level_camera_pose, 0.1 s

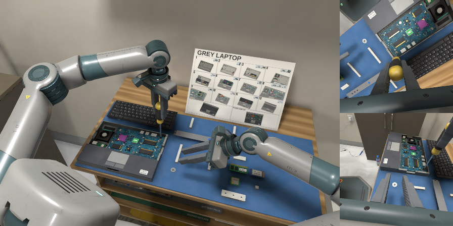R 47 756 522, -76 61 21, 27 1 96, 32. L -40 700 682, 0 100 0, -74 0 67, 29. Base. Camera 1696, 0 72 70, 100 0 0
R512689380424561521527501596032 L490675420500600500426500567029 B500500500

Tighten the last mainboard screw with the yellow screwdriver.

L490674420500600500430500572020
